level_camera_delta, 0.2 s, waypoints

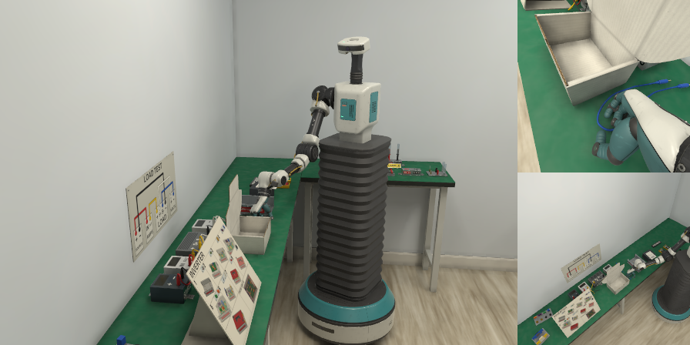R 20 908 2088, 36 91 -22, -84 22 -50, 14, tips 17 27 106, 17 68 108, 7 44 74, -10 41 66, -21 40 59. Base. Camera 920, 0 30 96, 100 1 0

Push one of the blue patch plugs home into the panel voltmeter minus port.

R501469507499501499501t500500500i500501499m500499500r500500500l500500500 B500500500
